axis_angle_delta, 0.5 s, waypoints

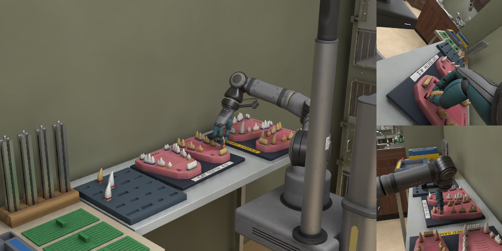R 484 -106 874, 0 0 -100, -5 100 0, 8, tips 13 26 104, 17 46 105, 3 47 105. Base. Camera -744 1271 1605, 67 -66 -34, -70 -71 0

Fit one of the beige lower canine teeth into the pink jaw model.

position: 0.1 0.2 -0.8; rotation: 0.37 0.50 -0.78 3.5; gripper: 0.0; thumb: 0.1 0.5 -0.1; index: 0.0 -0.4 -0.2; middle: 0.0 -0.1 -0.1
base: 0.0 0.0 0.0
